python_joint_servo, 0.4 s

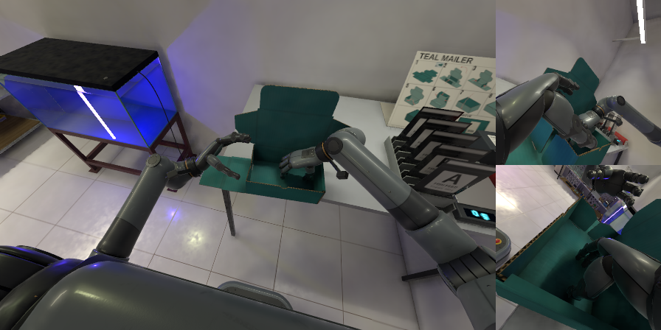R joints 35 38 -41 98 76 -69 -47, 537 -60 799, 5 0 -100, -1 100 0, 55, tips 16 14 123, 28 90 125, 6 82 124, -16 88 121. L joints -11 24 2 113 124 -52 -22, 471 121 935, -2 -100 -5, -88 4 -48, 96, tips 17 13 122, 29 -107 123, 6 -107 125, -18 -107 121. Torso joints 621. Base. Camera 119 17 1369, 60 14 -79, 23 -97 0
right.servo_j([0.609, 0.664, -0.717, 1.718, 1.326, -1.212, -0.815])
right.gripper.move(0.055)
right.move_thumb(0.016, 0.014, 0.123)
right.move_index(0.028, 0.090, 0.125)
right.move_middle(0.006, 0.082, 0.124)
right.move_ring(-0.016, 0.088, 0.121)
left.servo_j([-0.187, 0.417, 0.039, 1.966, 2.160, -0.915, -0.377])
left.gripper.move(0.096)
left.move_thumb(0.017, 0.013, 0.122)
left.move_index(0.029, -0.107, 0.123)
left.move_middle(0.006, -0.107, 0.125)
left.move_ring(-0.018, -0.107, 0.121)
torso.move(0.621)
base.move(0.000, 0.000, 0.000)

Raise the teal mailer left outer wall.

right.servo_j([0.602, 0.655, -0.729, 1.692, 1.321, -1.202, -0.836])
right.gripper.move(0.051)
right.move_thumb(0.017, 0.014, 0.124)
right.move_index(0.027, 0.083, 0.125)
right.move_middle(0.006, 0.084, 0.125)
right.move_ring(-0.017, 0.088, 0.121)
left.servo_j([-0.181, 0.418, 0.036, 1.960, 2.158, -0.912, -0.374])
left.move_thumb(0.017, 0.013, 0.121)
left.move_middle(0.006, -0.107, 0.124)
